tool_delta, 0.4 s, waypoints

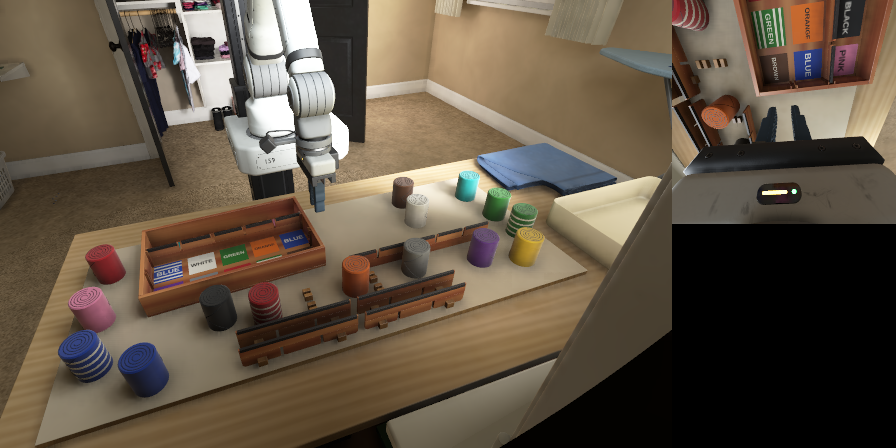R -50 415 639, -1 100 0, -35 -1 94, 20. Base. Camera 559, -1 59 80, 100 2 0

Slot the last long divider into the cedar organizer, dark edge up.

R361435506501499502500 B500500500
